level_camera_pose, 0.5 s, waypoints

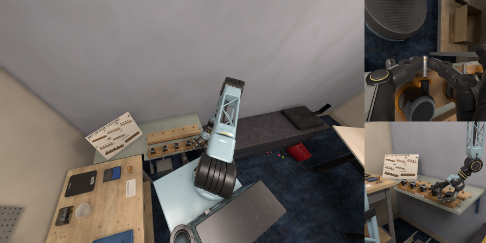R 182 1126 543, -38 78 -50, -85 -51 -15, 6, tips 0 -16 176, 30 94 177, 0 13 178, -30 94 176. Base. Camera 2049, 0 79 61, 100 0 0
R546782386462578450415449485006t500500500i500500500m500500500r500500500 B500500500

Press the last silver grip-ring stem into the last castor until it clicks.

R545782387462578450415449486000t500505499m500492497
